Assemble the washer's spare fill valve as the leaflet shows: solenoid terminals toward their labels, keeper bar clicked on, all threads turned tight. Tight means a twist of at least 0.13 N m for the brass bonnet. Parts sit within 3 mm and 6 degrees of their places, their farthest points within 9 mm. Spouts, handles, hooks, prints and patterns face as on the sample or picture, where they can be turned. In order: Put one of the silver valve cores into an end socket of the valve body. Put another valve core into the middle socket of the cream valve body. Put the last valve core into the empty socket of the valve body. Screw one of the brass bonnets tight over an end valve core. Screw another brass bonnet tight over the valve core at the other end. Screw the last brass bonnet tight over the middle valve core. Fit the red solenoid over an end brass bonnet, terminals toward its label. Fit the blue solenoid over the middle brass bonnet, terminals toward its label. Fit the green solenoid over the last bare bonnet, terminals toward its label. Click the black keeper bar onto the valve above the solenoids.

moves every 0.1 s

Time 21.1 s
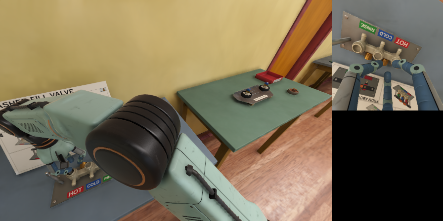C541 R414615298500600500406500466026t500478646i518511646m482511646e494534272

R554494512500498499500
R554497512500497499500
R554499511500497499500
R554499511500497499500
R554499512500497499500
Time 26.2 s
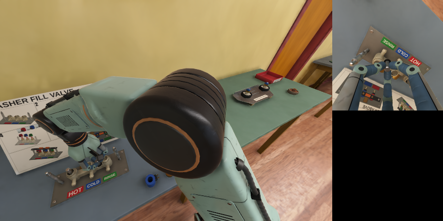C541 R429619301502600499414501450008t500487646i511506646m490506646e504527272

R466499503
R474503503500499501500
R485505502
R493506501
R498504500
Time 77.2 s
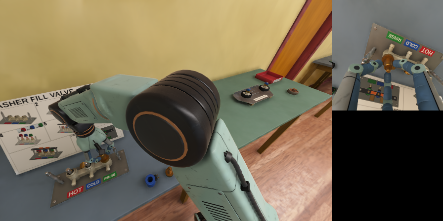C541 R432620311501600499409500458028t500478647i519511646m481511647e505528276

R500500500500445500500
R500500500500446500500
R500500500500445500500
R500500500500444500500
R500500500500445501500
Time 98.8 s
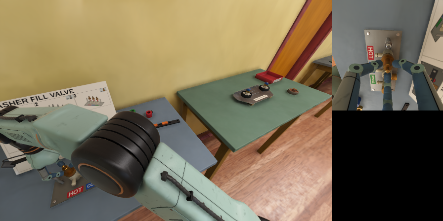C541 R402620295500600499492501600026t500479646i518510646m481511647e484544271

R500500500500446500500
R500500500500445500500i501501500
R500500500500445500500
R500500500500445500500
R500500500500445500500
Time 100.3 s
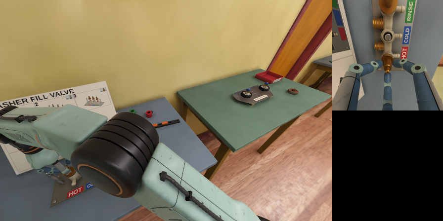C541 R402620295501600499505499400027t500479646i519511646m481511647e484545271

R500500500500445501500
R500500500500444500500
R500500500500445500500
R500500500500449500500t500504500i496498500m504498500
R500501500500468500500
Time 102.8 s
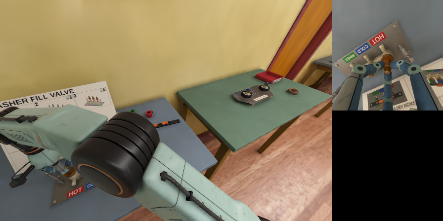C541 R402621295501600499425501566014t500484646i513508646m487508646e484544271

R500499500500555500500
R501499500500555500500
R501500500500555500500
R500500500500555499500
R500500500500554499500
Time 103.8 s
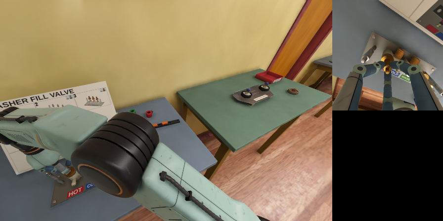C541 R402621295501600500594499534014t500484646i513508646m487508647e483545271

R500500500500551500500
R500500500500532500500
R500499500500511500500
hold
Ri488492492m514489491
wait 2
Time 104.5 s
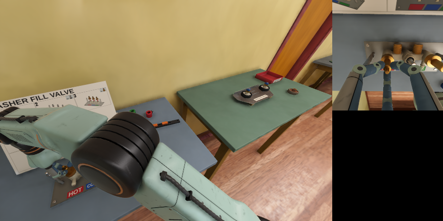C541 R402621295501600499600499495014t500484646i513508646m486507647e484545271

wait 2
R500498499
hold
Ri488491493m514490492
hold
Rt500506497i494495496m507495496
R500498500t500500499i499500500m500499500
R500497500t500498500i502501500m498501500
Rt500496500i503502500m496502500
R500499500500488500500t500496500i503502499
R500500500500466500500
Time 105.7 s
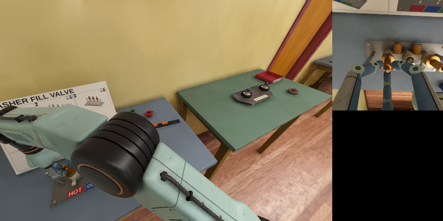C541 R402620295501600499600499503022t500480646i516510646m483509647e484544271

R500501500500450500500i502501500m498502500
R500500500500445500500i502500501
R500500500500445500500
R500500500500445500500
R500501500500445500500i501500500
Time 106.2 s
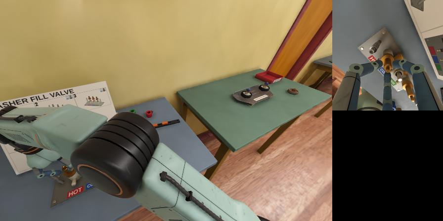C541 R402620295501600500552500585027t500479646i518511647m481510647e484545271

R500500500500445500500
R500500500499445500500
R500500500499445500500
R500500500500446501500
R500500500500445501500
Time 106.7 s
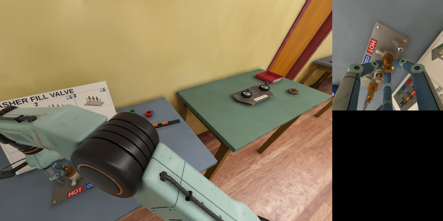C541 R402620295501600499453501588027t500479646i519511646m481511647e484544271

R500500500500445500500
R500500500500445500500
R500500500500445500500
R500500500500445500500
R500500500500445500500
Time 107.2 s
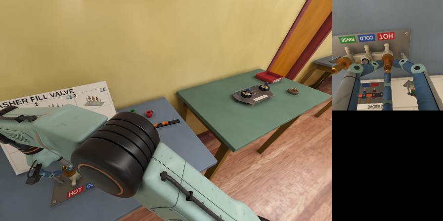C541 R402620295501600499400501504027t500479646i519511646m481511647e484545271

R500500500500445500500
R500500500500445500500
R500500500500445500500
R500500500500445500500
R500500500500446501500
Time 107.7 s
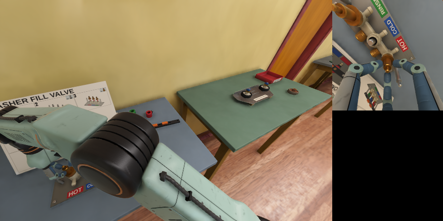C541 R402620295501600499446500416027t500479646i519511646m481511647e483545271

R500500500500445501500
R500500500500444500500
R500500500500445500500
R500500500500445500500
R500500500500445500500
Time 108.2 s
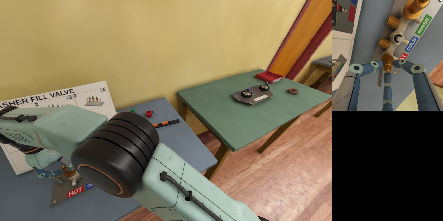C541 R402620295501600499545499411027t500479646i519511646m481511647e484545271

R500500500500445501500
R500500500500457501500t500504500i496498500m505497500
R500501500500479500500
R500502500t500504500i496498500m505497500
Rt500504500i496498500m505497499
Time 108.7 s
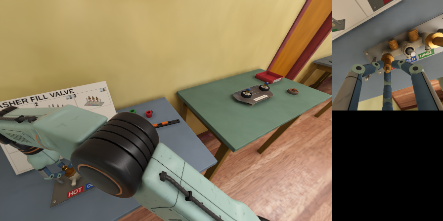C541 R402620295501600499588499452019t500482646i516509647m485508647e483545271

R500500500500513500500t500505500i496498500m505497499
R500500500500535500500t500501500i499499500m503499499
R500500500500550500500t500505497i493496496m508495496
R501500500500554500500t500509494i487493492m513492492
R501500500500555500500t500512494i485492491m515490491
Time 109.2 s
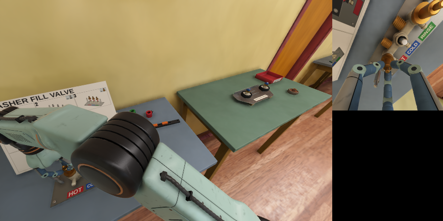C541 R402620295501600499541499409015t500483646i514507646m487508647e484544271

R500500501500555499500i486493492
R500500501500555499500
R501499500500555500500m514490491
R501499500500555500500
R501500500500555499500
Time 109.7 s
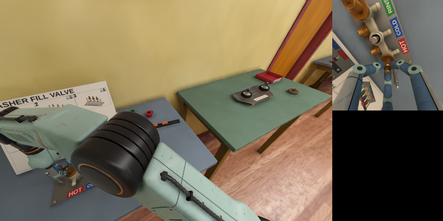C541 R402620295501600499442500418015t500484646i514508646m487508647e484544271

R501500500500556499500
R501499500500556500500
R501499500500555500500
R501500500500555500500
R500500499500555500500
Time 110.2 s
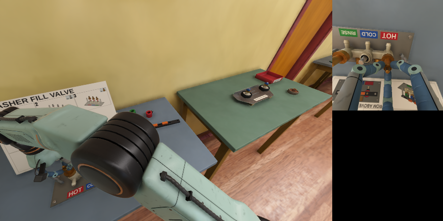C541 R402621295501600500400501509014t500484646i514508646m487508647e484545271

R500499499500555500500
R500499500500555500500
R500500500500555500500
R500499499500555500500m513489491
R500499499500555500500
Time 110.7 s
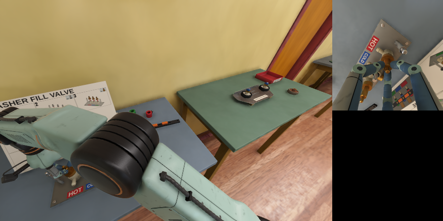C541 R402621295501600500458501591015t500484646i514508646m487508647e483545271

R500500500500555500500
R500499500500555500500
R500499500500555500500
R500500500500555500500
R500499500500555500500
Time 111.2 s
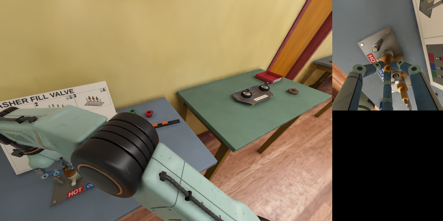C541 R402621295501600499556500583014t500484646i513508646m487507646e483545271

R500499500500556500500
R500500500500556500500
R500499500501555500500
R500499500501542500500
R500499500500520500500
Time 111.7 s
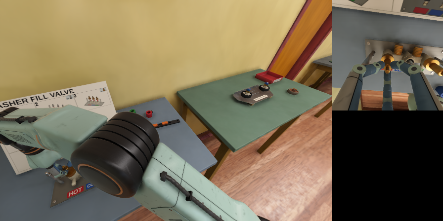C541 R402621295501600500600499500015t500484646i513508646m487507646e484544271

Rt500509495i489494494m512491493
Rt500508496i491496495m509492494
hold
Rt500504498i495498498m505496497
Rt500501500i500499500m501500500
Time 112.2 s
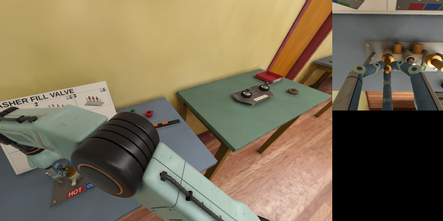C541 R402621295501600499600499495015t500484646i513509646m486507647e484545271

R500498500t500498500i502501500m499501500
R500497500t500496500i504502500m497502500
R500498500500488500500
R500500500500465500500
R500500500500450500500t500499500m497502500
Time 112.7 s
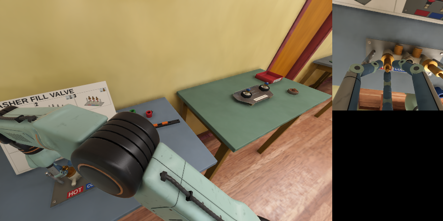C541 R402620295501600499598499519023t500479646i517511646m483509647e484545271

R500500500500446500500t500499500i501500500
R500500500500445500500i501500500
R500500500500445500500i501500500
R500500500500444500500
R500500500499446500500
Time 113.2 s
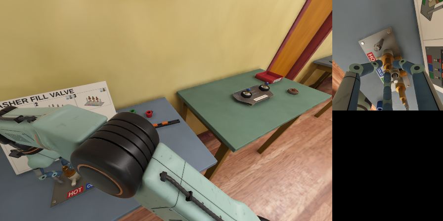C541 R402620295501600500533500594027t500479646i518511646m481510647e484545271

R500500500499445500500
R500500500500445501500
R500500500500445501500
R500500500500445500500
R500500500500445500500
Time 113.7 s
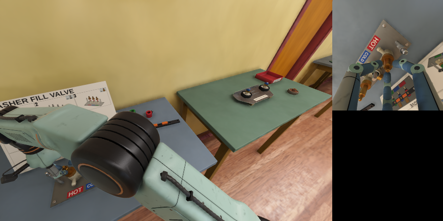C541 R402620295501600499436501577027t500478646i518511646m481510647e484544271

R500500500500445500500
R500500500500445500500
R500500500500445500500
R500500500500445500500
R500500500500445500500
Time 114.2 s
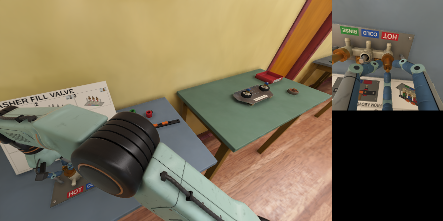C541 R402620295501600499401501483027t500478646i518511646m481510647e484544271

R500500500500445500500
R500500500500445500500
R500500500500445500500
R500500500500444500500
R500500500500446501500
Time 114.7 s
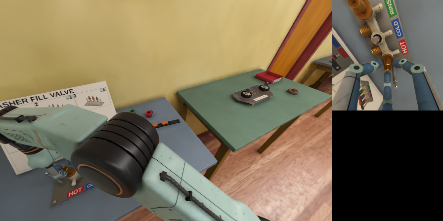C541 R402620295501600499464500407027t500478646i518511646m481510647e484545271

R500500500500445501500
R500500500500444500500
R500500500500444500500
R500501500500445500500
R500501500500446500500
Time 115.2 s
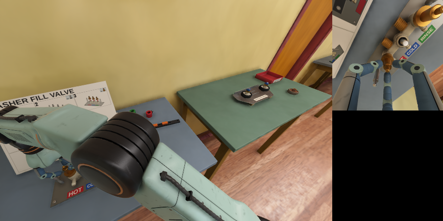C541 R402620295501600499563499422027t500478646i518511646m481510647e484545271

R500501500500457500500t500504500i496498500m505498499
R500502500500479501500
Rt500504500m505498500
R500500500500500500500t500504500i496498500m504498500
R500500500500513500500t500502500i496498500m504498500
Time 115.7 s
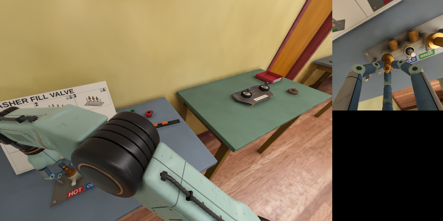C541 R402621295501600499588499452018t500482647i515509646m485509647e484545271

R500501500500535500500t500499500i498499500m499500500
R500501500500550499500t500504498i495497497m505496497
R500501500500555499500t500509496i489494494m511492494
R500500500500555500500t500513494i485492491m515490491
R500499500500555500500i486493492
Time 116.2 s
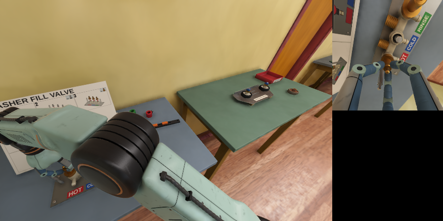C541 R402621295501600499521499402015t500484646i513507646m487509646e484545271

R500500500500556500500i486494492m513490492
R500500500500555500500t500511495m513489492
R500499500500554500500
R500499500500555499500
R500499500500555499500
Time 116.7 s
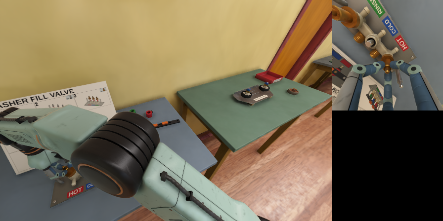C541 R402621295501600499426500433014t500484646i513507646m487509646e484545271

R500499500500555500500
R500499501500556500500
R501499501500555500500
R501499500500555500500i486495493m513488492
R501499500500555500500
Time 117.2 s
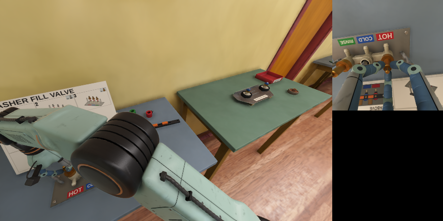C541 R402621295501600499405501530014t500484646i513507646m487509646e484545271

R501499500500555500500
R501500500500555500500
R501500500500555500500
R501499500500555500500
R501499500500556500500
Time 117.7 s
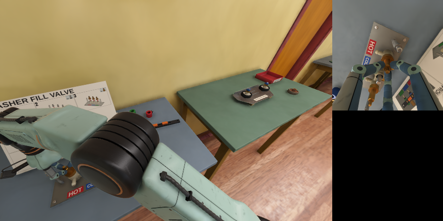C541 R402621295501600500477501597014t500484646i513507646m487508646e484545271

R501500500500556500500
R501500500500556500500
R501499500500555500500i485495492m512488491
R500499499500555500500
R500500499500555500500
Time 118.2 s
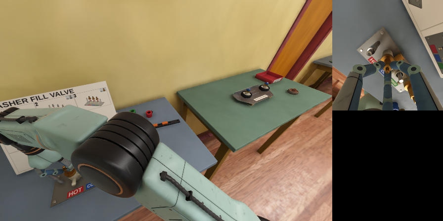C541 R402621295501600500572500569015t500484646i513508646m487508646e484545271

R500500499500555500500
R500499499500555500500
R500499499500543500500
R500499500500520500500
R500499500500505500500i484497492m510486492
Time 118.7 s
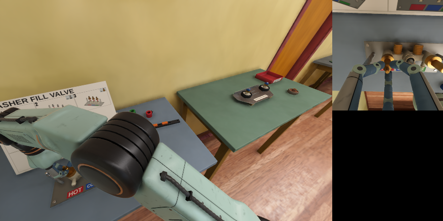C541 R402621295501600499600499496014t500484646i514506646m488509646e484545271

hold
hold
Rt500506498i492499497m506493497
R500498500t500501500i500499500m501500500
R500497500t500498500i502501500m498501500
R500497500500497500500t500496499i503502499m496501499
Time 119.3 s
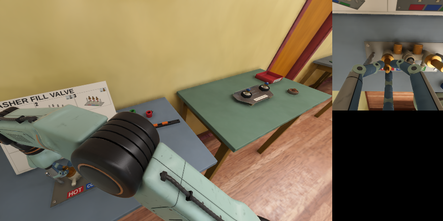C541 R402620295501600500600499496018t500482647i516507646m486511647e484545271

R500497500500478500500t500496499i503502499m497501499
R500499500500456500500
R500500500500447500500i502502501m497500501
R500501500500445500500t500499501i501502501
R500500500500445500500i501502501
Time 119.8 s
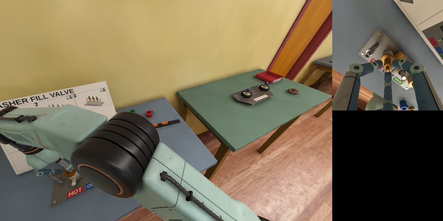C541 R402620295501600500569500573026t500479646i518509646m482511647e484544271

R500500500500445500500m498500500
R500500500500445500500
R500500500500446500500i500501500m499500500
R500500500500445500500
R500500500500445500500
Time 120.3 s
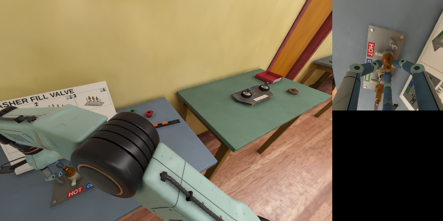C541 R402620295501600500472500596027t500478647i519511647m481511647e484544271

R500500500500444500500
R500500500499445500500
R500500500499446500500
R500500500500445500500
R500500500500445500500
